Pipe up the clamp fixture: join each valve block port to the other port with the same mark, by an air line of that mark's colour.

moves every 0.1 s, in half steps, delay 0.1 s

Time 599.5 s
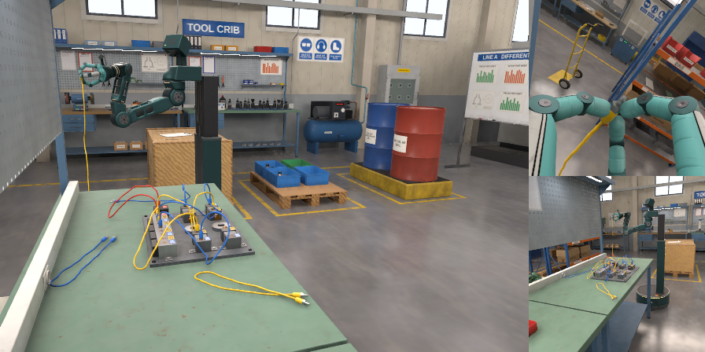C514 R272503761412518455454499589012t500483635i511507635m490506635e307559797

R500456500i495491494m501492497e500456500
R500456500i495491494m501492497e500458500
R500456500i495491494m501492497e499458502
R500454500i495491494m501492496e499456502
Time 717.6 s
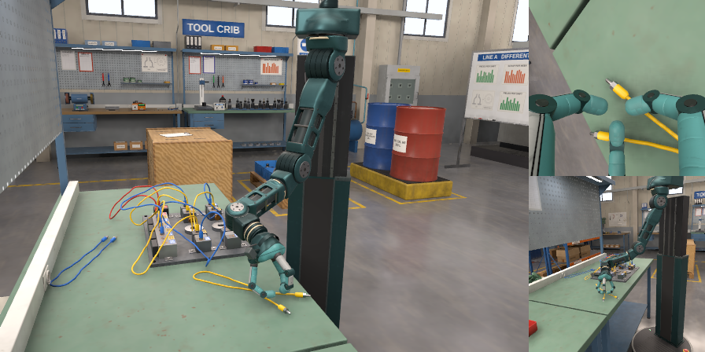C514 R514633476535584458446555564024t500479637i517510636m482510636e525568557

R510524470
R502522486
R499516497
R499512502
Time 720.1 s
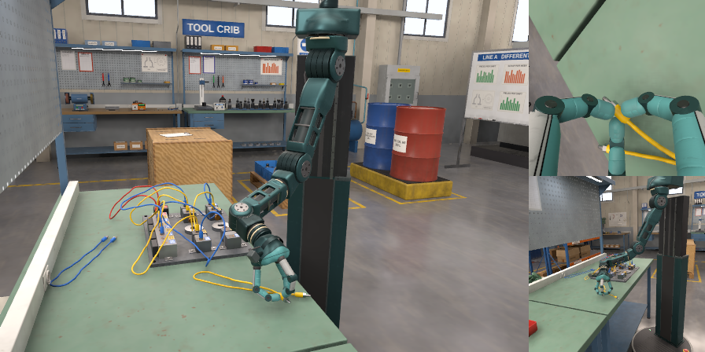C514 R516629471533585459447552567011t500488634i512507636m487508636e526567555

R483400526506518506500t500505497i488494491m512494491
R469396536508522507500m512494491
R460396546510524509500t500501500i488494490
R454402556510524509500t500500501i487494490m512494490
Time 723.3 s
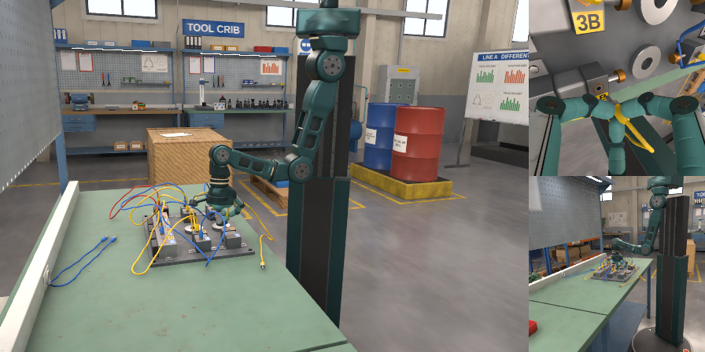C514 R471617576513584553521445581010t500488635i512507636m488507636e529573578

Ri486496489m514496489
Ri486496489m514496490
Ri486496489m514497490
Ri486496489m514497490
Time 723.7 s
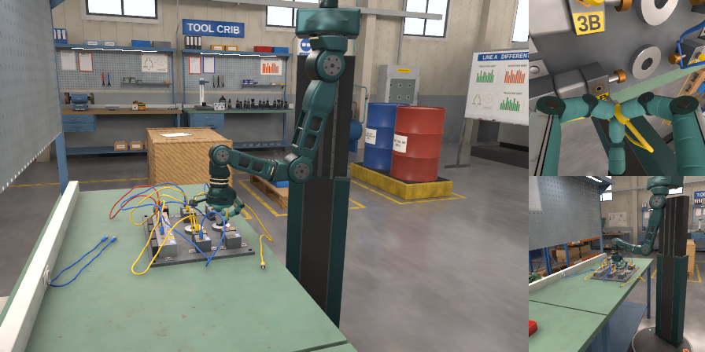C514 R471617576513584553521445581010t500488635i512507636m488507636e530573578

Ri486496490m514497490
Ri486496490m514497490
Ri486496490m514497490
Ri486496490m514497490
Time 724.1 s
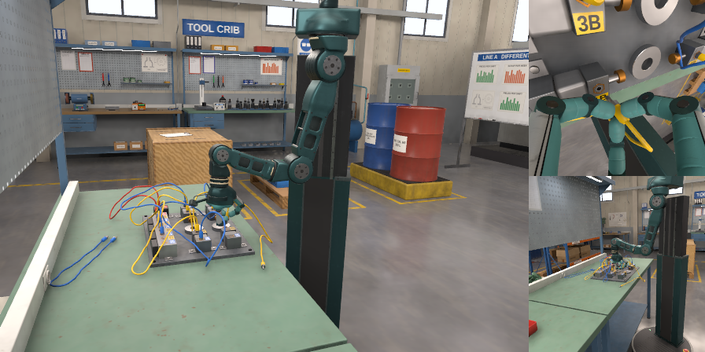C514 R471617576513584553521445581010t500488635i512507636m488507636e530573578

Ri486496490m514497490
Ri486496490m514497490
Ri486496490m514497490
Ri486496490m514497490
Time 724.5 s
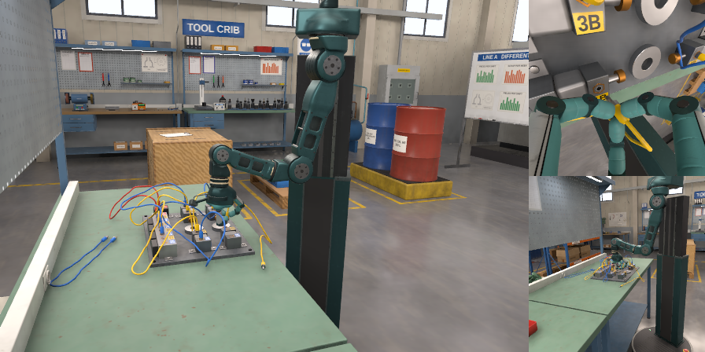C514 R471617576513584553521445581010t500488635i512507636m488507636e530573578

Ri486496490m514497490
Ri486496490m514497490
Ri486496490m514497490
Ri486496490m514497490
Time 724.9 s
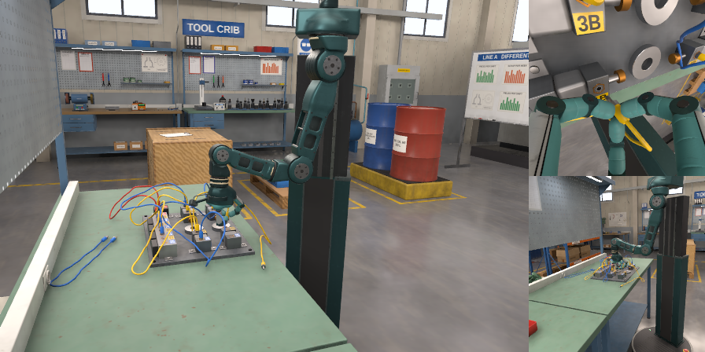C514 R471617576513584553521445581010t500488635i512507636m488507636e530573578

Ri486497490m514497490
Ri486497490m514497490
Ri486497490m514497490
Ri486497490m514497490
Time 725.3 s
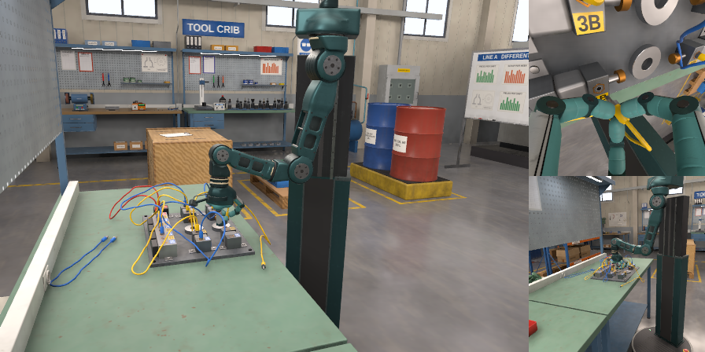C514 R471617576513584553521445581010t500488635i512507636m488507636e530573578

Ri486497490m514497490
Ri486497490m514497490
Ri486497490m514497490
Ri486497490m514497490
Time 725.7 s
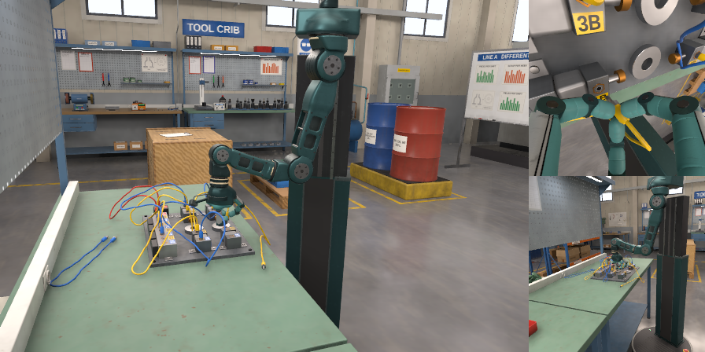C514 R471617576513584553521445581010t500488635i512507636m488507636e530573578

Ri486497490m514497490
Ri486497490m514497490
Ri486497490m514497490
Ri486497490m514497490
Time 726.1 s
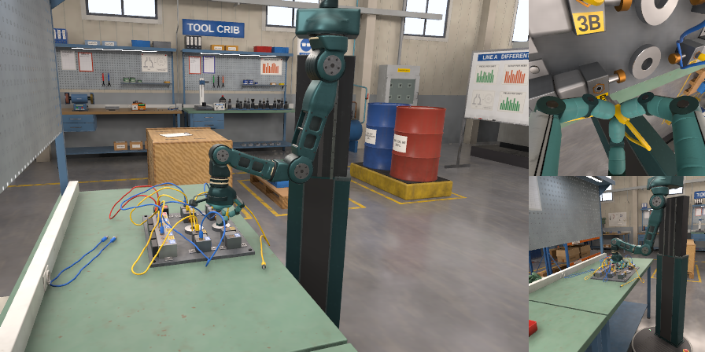C514 R471617576513584553521445581010t500488635i512507636m488507636e530573578

Ri486497490m514497490
Ri486497490m514497490
Ri486497490m515497490
Ri486497490m515497490
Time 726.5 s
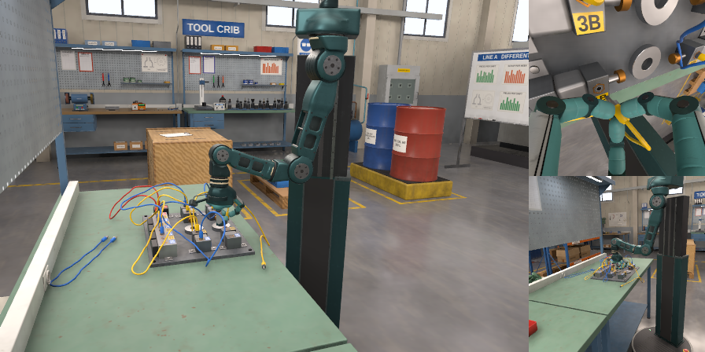C514 R471617576513584553521445581010t500488635i512507636m488507636e530573578

Ri486497490m515497490
Ri486497490m514497490
Rt500501500i486497490m514497490
Ri486497490m515497490
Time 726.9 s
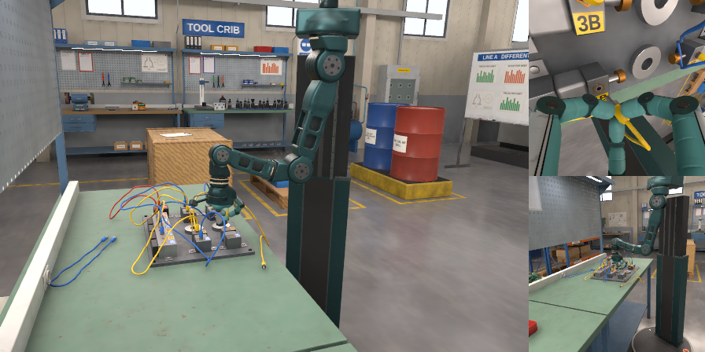C514 R471617576513584553521445581010t500488635i512507636m488507636e530573578

Ri486497490m515497490
R499512497499500496500i486497490m514497490
R497522495498500493500i486497490m514497490
R497522495i486497490m514497490
R499516497i486497490m514497490
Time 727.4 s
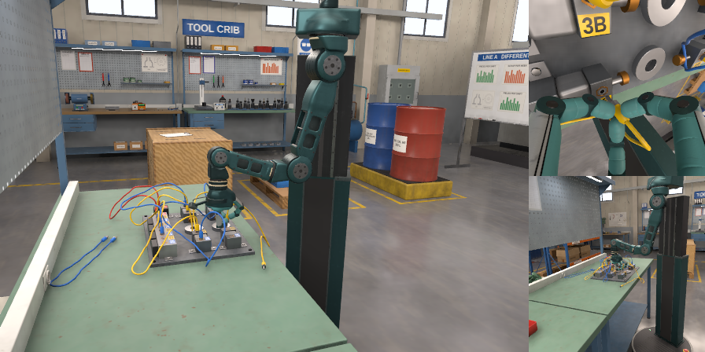C514 R471620576516584553520445581010t500488635i512507636m488507636e528573578

R501510498i486497490m515497490
R502506501i486497490m515497490
R502504501i486497489m514498490
Ri486497489m514498490
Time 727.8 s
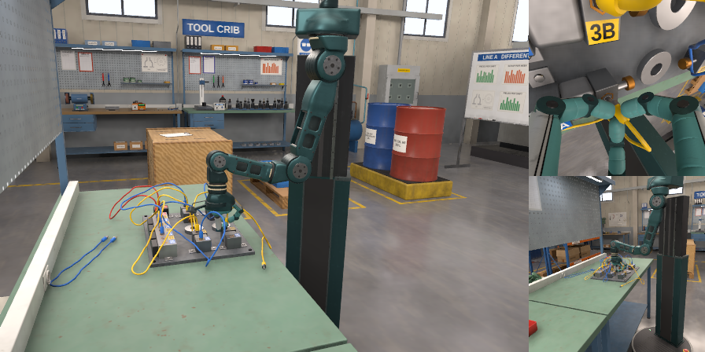C514 R471622575516584553520445581010t500488635i512507636m488507636e528573578

Ri486497490m514498490
Ri485497490m514498490
R500502500498498499500i485497490m514498491
R499502497493500502500i485497490m514498491
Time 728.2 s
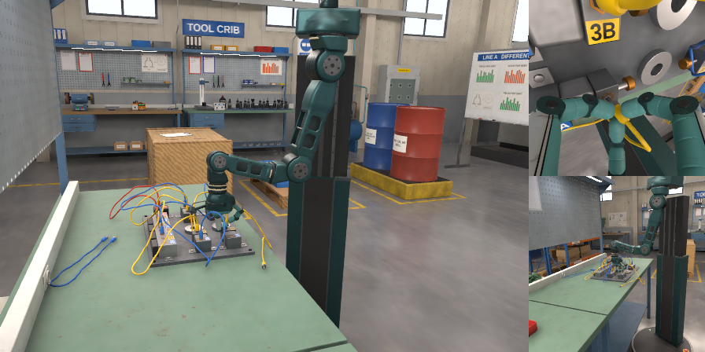C514 R471622575516584552520445581010t500488635i512507636m487507635e528573578

R497502495486500504500i485497490m514498491
R496502492481500506500i485498490m514498491
R497504491479500506500t500505495i489494492m511494492
R498504493485500501500
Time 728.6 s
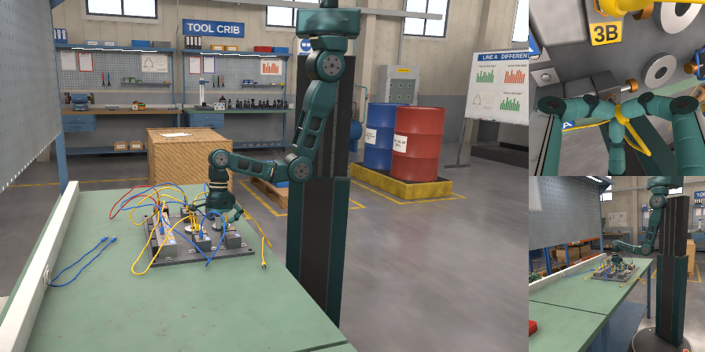C514 R471623574513588545521453586010t500489635i512507636m487507635e530573579

R499504497492500497500
R499504497t500501499
hold
R498500499
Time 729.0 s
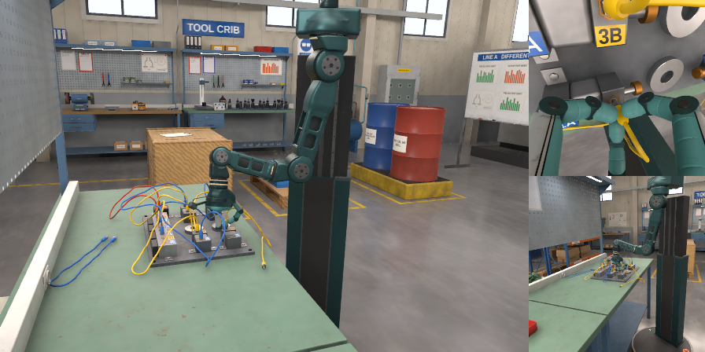C514 R471623574514591539521459589008t500492632i512507635m487507635e530573580

hold
hold
hold
Rt500500501
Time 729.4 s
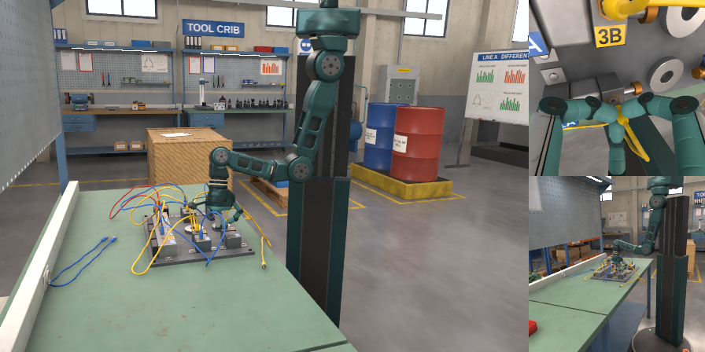C514 R470623574514591539521459589008t500492632i512507636m487507636e530573580

hold
R501502498
R501504496
R501506496t500501499
hold
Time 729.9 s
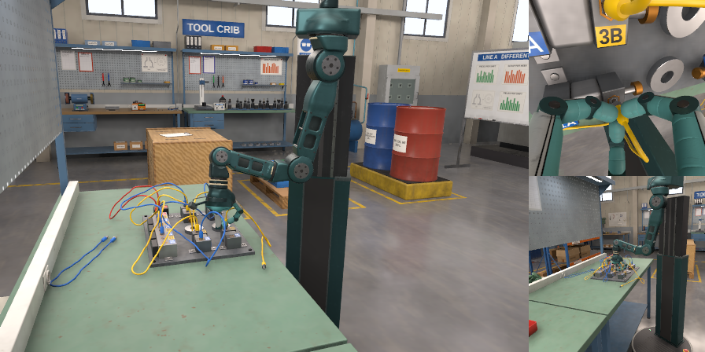C514 R471623574513591539521459589008t500492633i512507636m487507635e530573580

hold
R501508498499502496500
R501510496498502493500t500502498i486492489m513493489
R503510497501500503500m514492489
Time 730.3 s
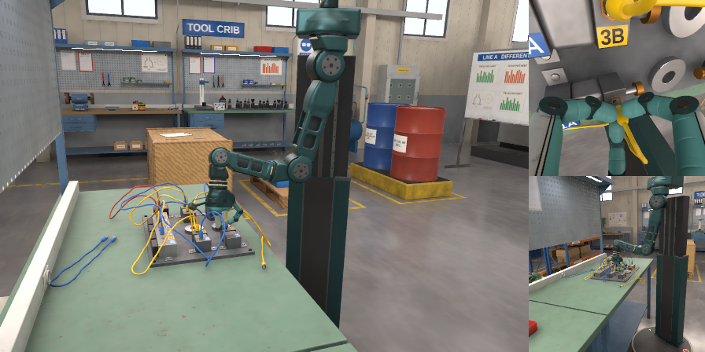C514 R471624573515591538521459589008t500492632i512507636m488507635e530573580

R506508500504500514500i485492488
R504508499501500504500
R501508498497500489500
R500508500497500491500
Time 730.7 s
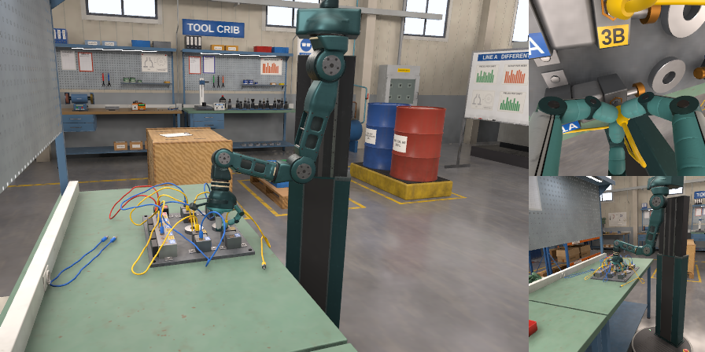C514 R471624573512591539522459589008t500492632i512507635m488507635e532574580

R502508501500500500500t500502500
R504504499501500503500
R503500499
hold
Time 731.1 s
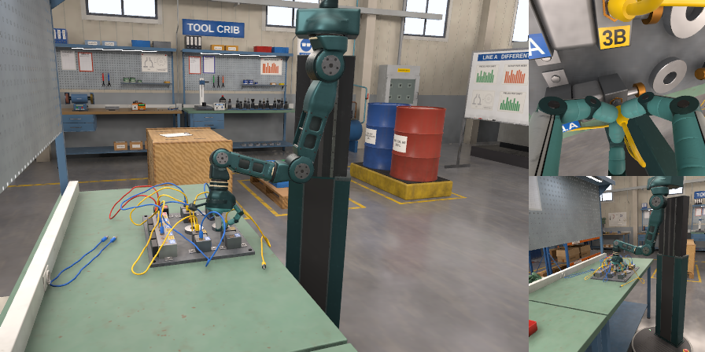C514 R471624573513591539521459589008t500492632i512507635m488507635e531573580

hold
Rt500501500i492496495m508496495
Rt500499500i499500500m501500500
Ri501500500m499500500
Rt500498500i501501500m498501500
hold
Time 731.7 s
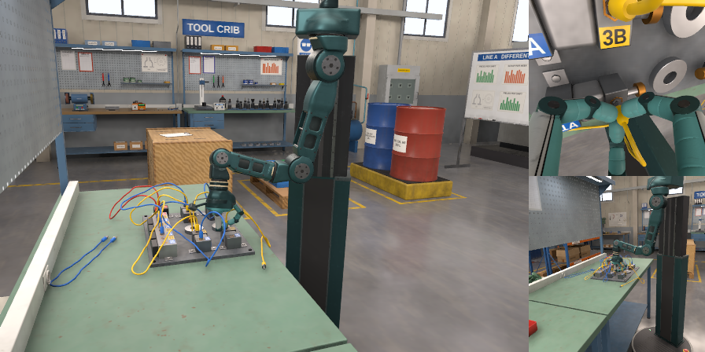C514 R471624573513591539521459589009t500491632i513508636m487508636e531573580

hold
R501500503492500504500
R501498504478500510500
R502498507468500513500
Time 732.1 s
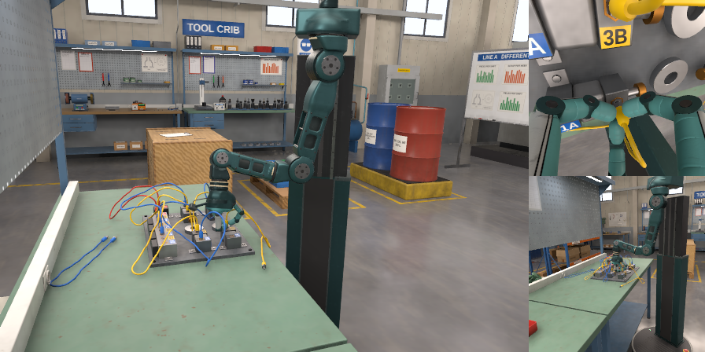C514 R471624573513592537522461590012t500490632i514508636m486508636e532574580

R503498509467500512500
R503498509467500512500m501500500
R502500507466502514500
R501500504473502510500i499500500
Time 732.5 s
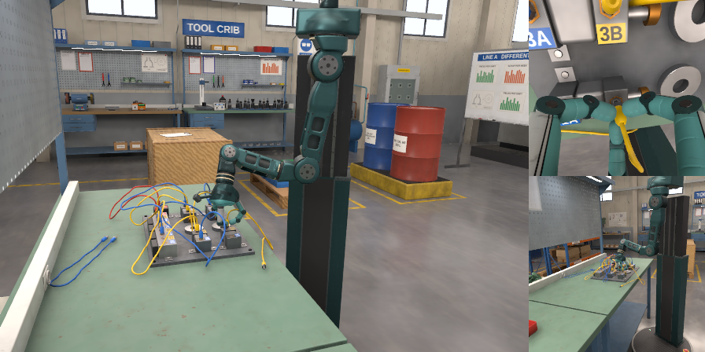C514 R471624574504599513524487596012t500490632i514508636m486508636e538575584

R501500503488500504500
hold
hold
Rm501499500
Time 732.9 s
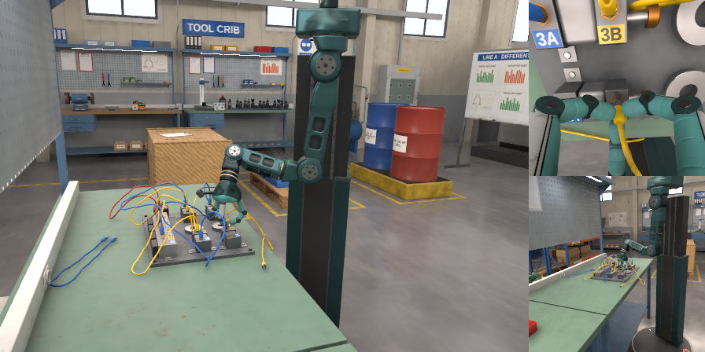C514 R471624574499600500525500597011t500489633i513508636m486508636e541575584

Rt500496504i497498501m503498501
hold
Ri501500500m500500501
Rt500506496i492495493m509495493
Rt500514490i483490484m517490484
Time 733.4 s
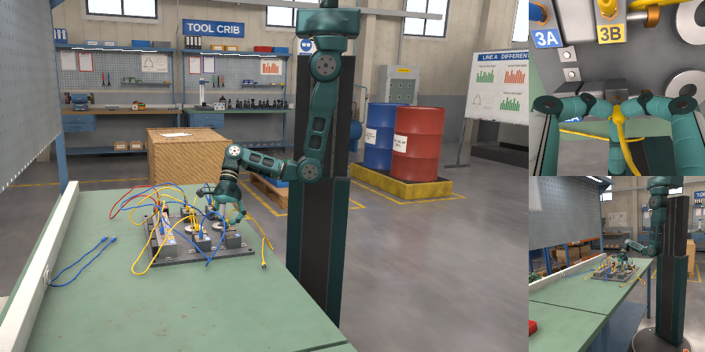C514 R471624575499600500525500597012t500486636i512507637m487507637e541575584

Rt500518486i477487477m523487477
Rt500516487i478487478
Rm521488479
hold
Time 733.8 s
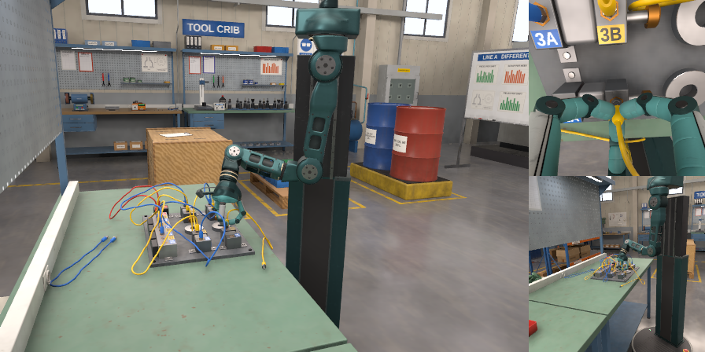C514 R471624574499600500525500597008t500489634i511506635m489506635e541575584

hold
R500502500
R502508501499500497500
R502514501
R504520499
R504524499501500496500
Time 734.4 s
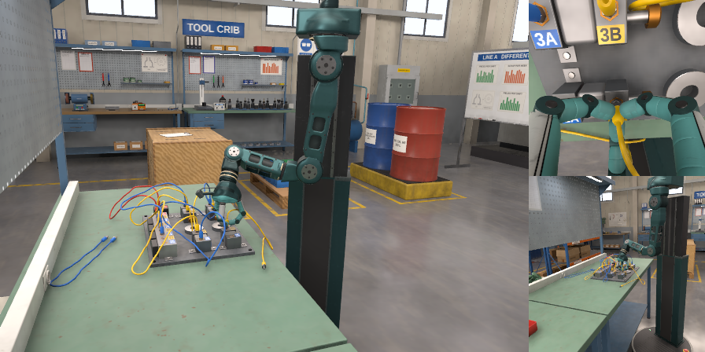C514 R471625574500600500525500597008t500489634i511506635m489506635e540575585

R506528500500500494500
R506532500
R508532501
R510534501501500496500
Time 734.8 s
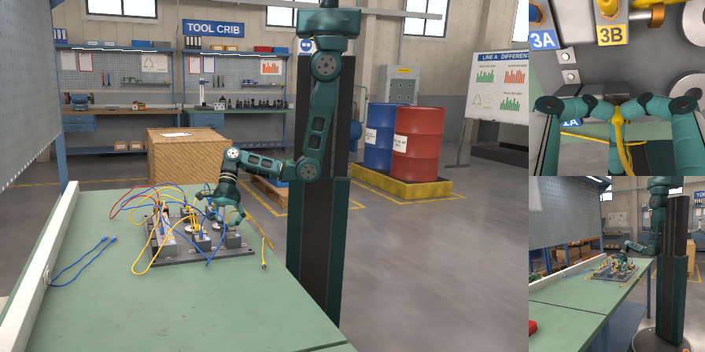C514 R471626574501600499525500597009t500489633i511507634m489507634e540575585

Rt500516489i478487481m521488481
R508524501
R506510502501500498500
R504502501500500500500
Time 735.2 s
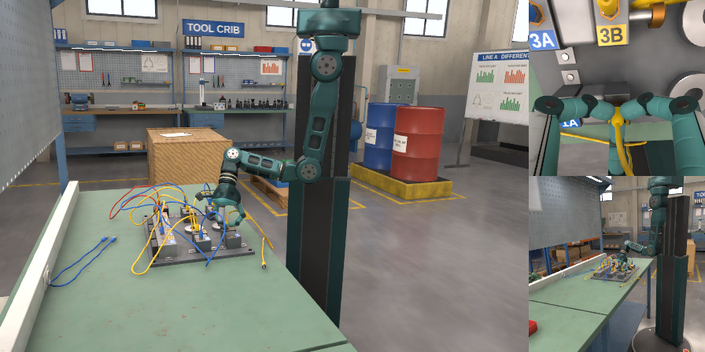C514 R471626574501600500525500597009t500488633i511507633m489507633e540575585

hold
R503504503500500500500
hold
hold
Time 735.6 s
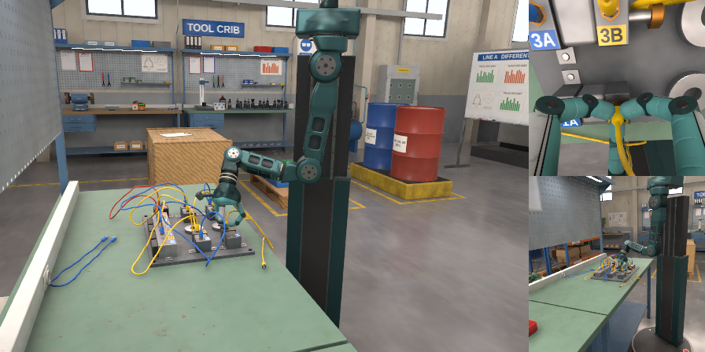C514 R471626574500600500525500597008t500489634i511506634m489506634e540575584

R500500500500500500500
hold
hold
hold
Rt500510492i485492488m514492488
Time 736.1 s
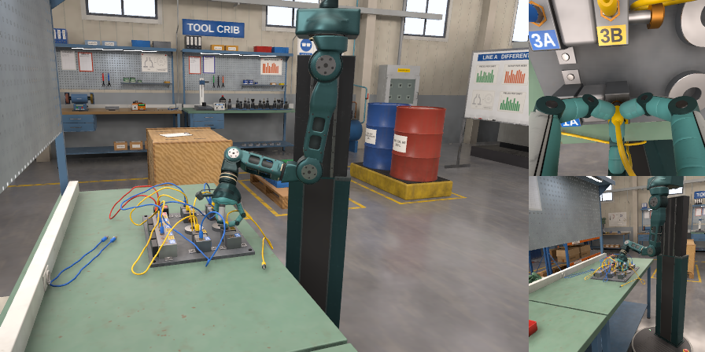C514 R471626574500600500525500597008t500489635i511506635m489506634e541575584

Rt500502499i497498499m503498499
Rt500499500i501500500m499500500
Rt500498500i501501500m499501500
Rt500498500i502501500m498501500
Rt500497500i502501500m498501500
Rt500493500i505503500m495503500
Rt500494501i504502501m496502501
Ri503502501
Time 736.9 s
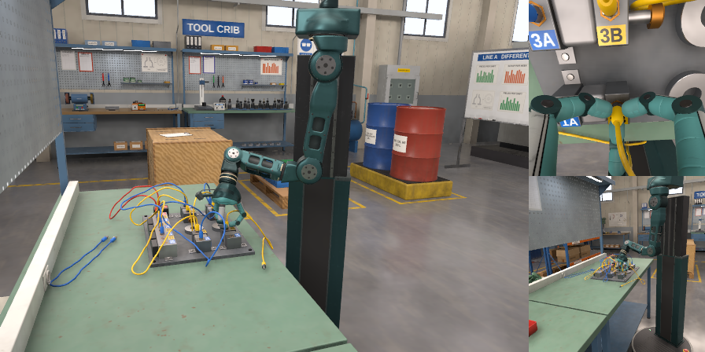C514 R471626574500600500525500597016t500484635i514508635m486508635e541575584

hold
R499488502t500499501m499501501
R496462505
R496430507497500501500
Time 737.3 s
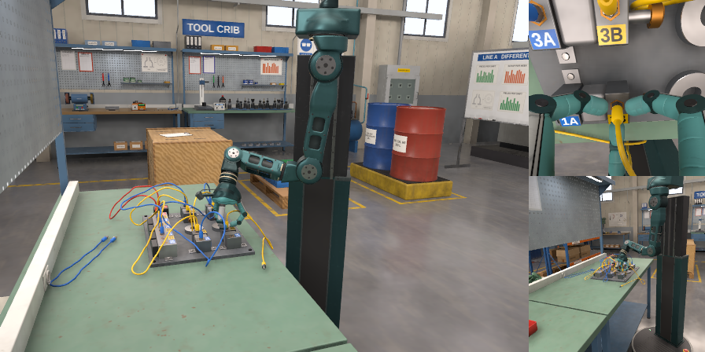C514 R471625574500600500525500597023t500480636i517510636m483510636e540575584

R498402506
R503388492493498502500
R515392467489496503500
R530408442482492503500
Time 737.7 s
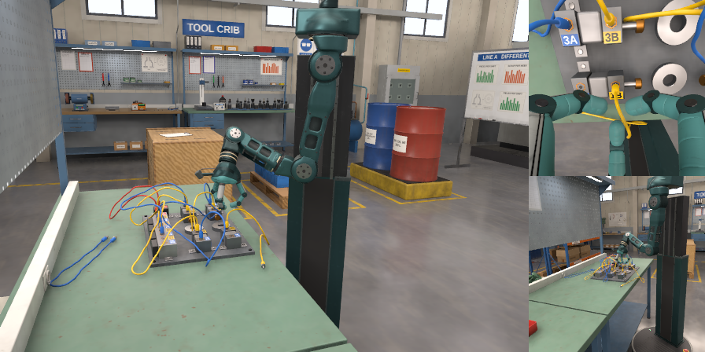C514 R471605574499600497524503597024t500479637i517510636m482510637e536574585

R545430422476488503500
R559454412474484502500
R572482410472482501500
R581506415469480498500
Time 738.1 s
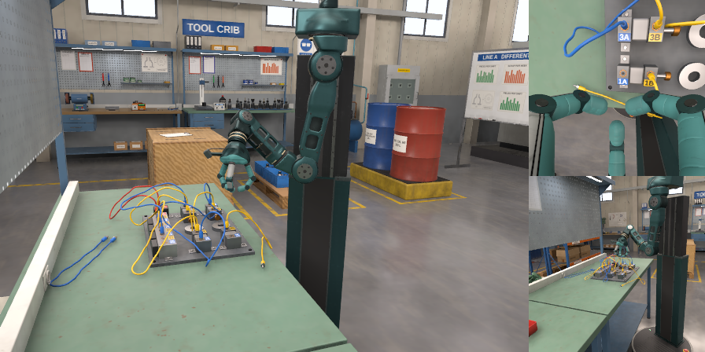C514 R480589559497598481516519597024t500479637i517510636m482510637e538575584

R585532427469480498500
R581556438472482497500
R569578449473482498500
R552596458475484498500
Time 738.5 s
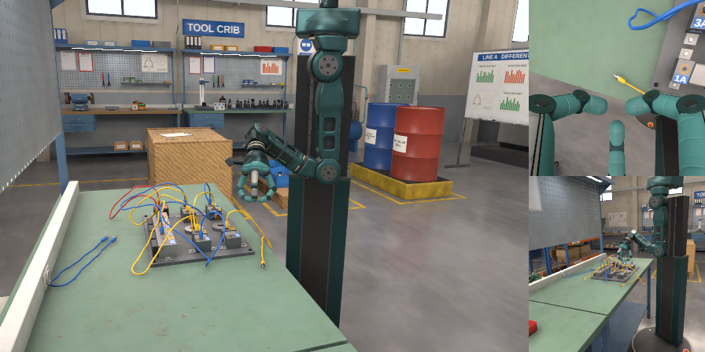C514 R498595542502592461502539592024t500479637i517510636m482510637e558575584

R526608471479490501500
R510608482484496503500
R501586490492500506500
R501558496496502505500
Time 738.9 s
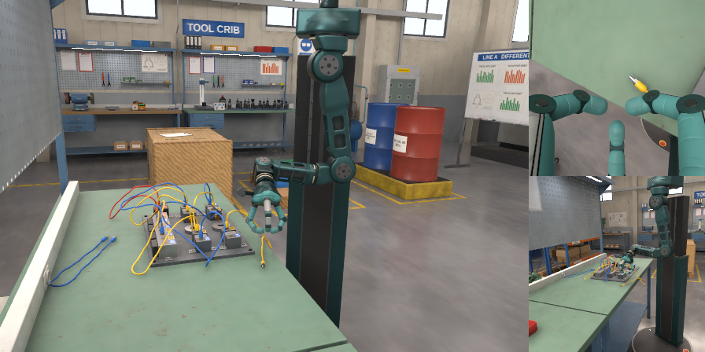C514 R506617535506585447495553585024t500479637i517510636m482510637e567574585

R502528501
R500506500
hold
hold
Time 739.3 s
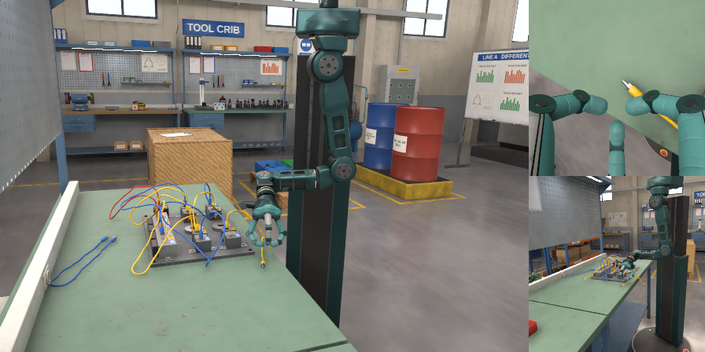C514 R506625534504584446495555584024t500479637i517510636m482510637e567574585

hold
hold
R500508500e502508501
R502524501e502524501
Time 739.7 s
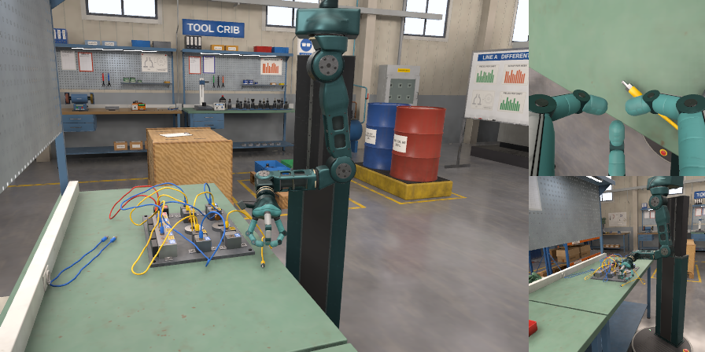C514 R506625534504584446495554584024t500479637i517510636m482510637e567574585

R500536500e502538501
R500538500e502540501
R500530500e502532501
R500516500e502518501
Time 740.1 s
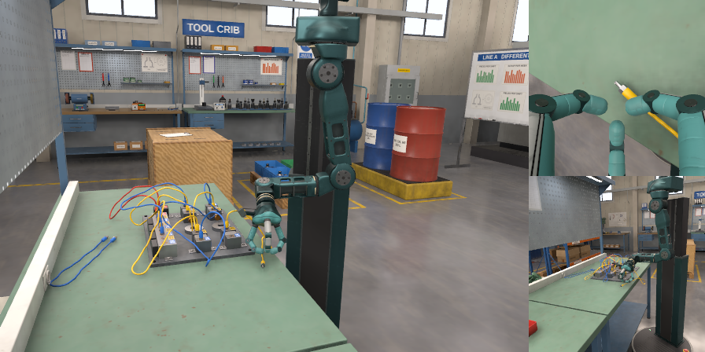C514 R506632534504584446495554584024t500479637i517510636m482510637e567580585

hold
hold
hold
hold
R489506490500502500500
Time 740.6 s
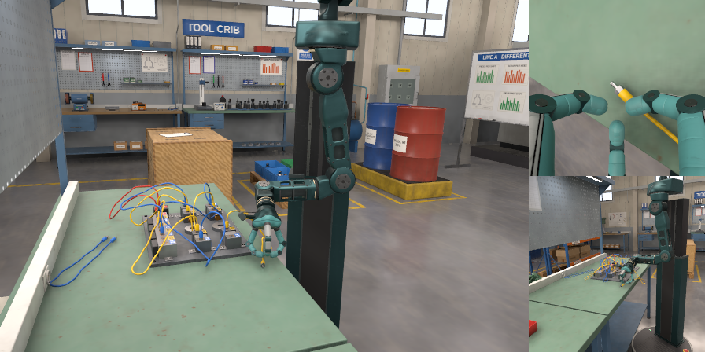C514 R506634534504584446495554584024t500479637i517510636m482510637e567583585

R479512480500504500500
R484518484
R494520494
R500516500
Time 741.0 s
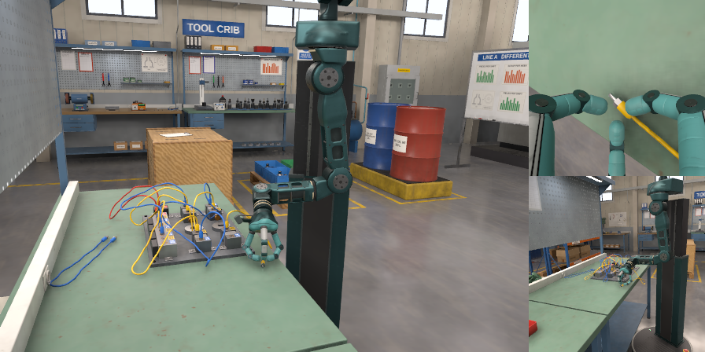C514 R503636532503584446496554584024t500479637i517510636m482510637e564583585

R502510501
hold
hold
Rt500506500i496498501m504498501
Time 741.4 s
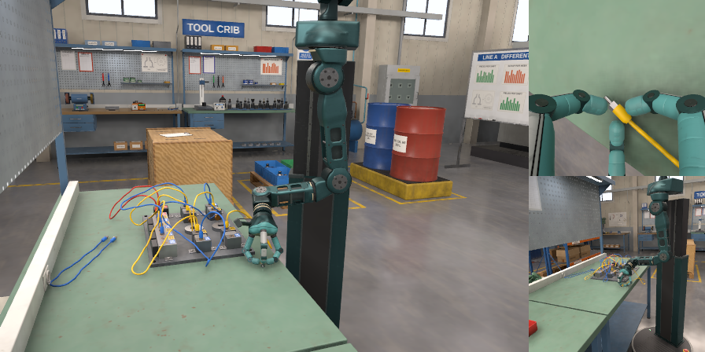C514 R503639532503584446496554584024t500479637i517510636m483510636e564583585

hold
Rt500505500m504498500
Rt500504500i495497500m505497500
R500502500t500500499i499499499m501499499
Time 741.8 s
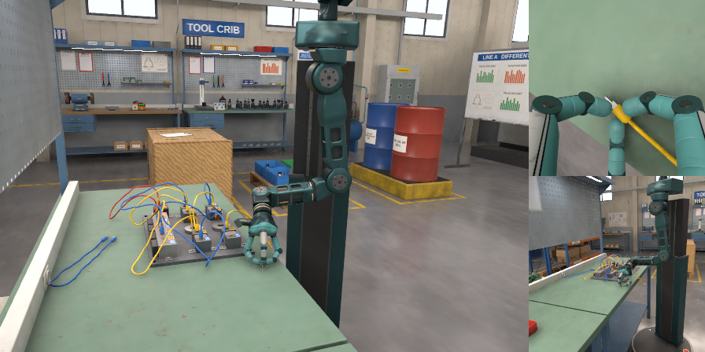C514 R503639532503584446496554584015t500485637i514508637m486508637e564583585

Rt500501498i496498497m504498497
Rt500504496i492496493m508495493
Rt500507495i488493491m512493491
hold
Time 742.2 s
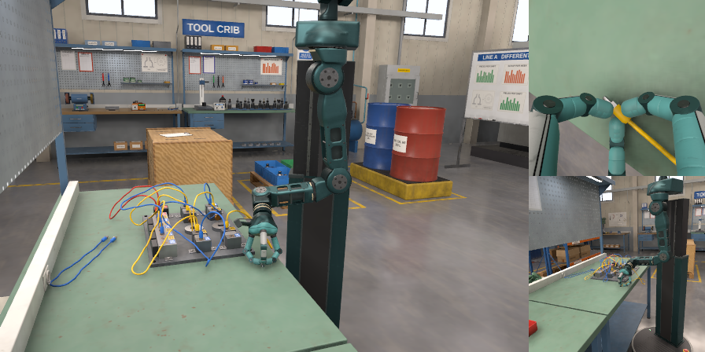C514 R503639532503584446496554584012t500487635i513507636m487507636e564583585

Rt500503499i488493491
Rt500500501
Rt500499502
R500498500i488494490m512494491
